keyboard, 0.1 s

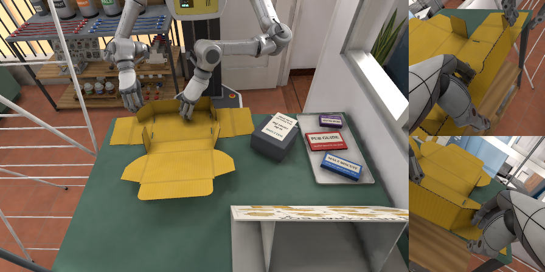R -309 643 755, 15 97 -18, 1 -18 -98, 31, tips 15 27 134, 25 73 135, 6 75 135, -11 75 131. L -103 664 754, -7 97 22, 53 -15 83, 81, tips 11 -3 134, 25 -100 136, 7 -100 134, -11 -94 132. Base. Camera 690, -5 75 66, 100 7 0

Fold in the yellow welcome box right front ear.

R> d8 r1 s7 L> z5 index 0 0 1 ring -1 -2 -1
